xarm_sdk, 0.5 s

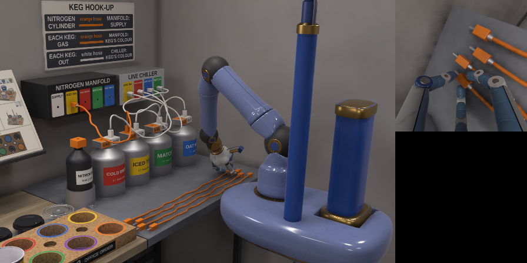R 444 -310 20, 2 -65 -76, -1 76 -65, 24, tips 0 -20 146, 18 10 147, -17 10 146. Base. Camera -568 1346 702, 56 -79 -26, -81 -58 2
arm.set_servo_cartesian([444.5, -310.5, 20.3, -139.1, 0.4, -178.9])
arm.set_gripper_position(146)
arm.move_thumb(0.0, -20.4, 146.5)
arm.move_index(18.2, 9.7, 146.7)
arm.move_middle(-17.0, 9.8, 146.3)
base.move(0.0, 0.0, 0.0)

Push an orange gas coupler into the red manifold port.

arm.set_servo_cartesian([444.9, -310.4, 17.9, -139.1, 0.5, -178.9])
arm.set_gripper_position(116)
arm.move_thumb(0.0, -16.4, 146.5)
arm.move_index(13.7, 8.6, 146.4)
arm.move_middle(-14.8, 9.0, 146.0)
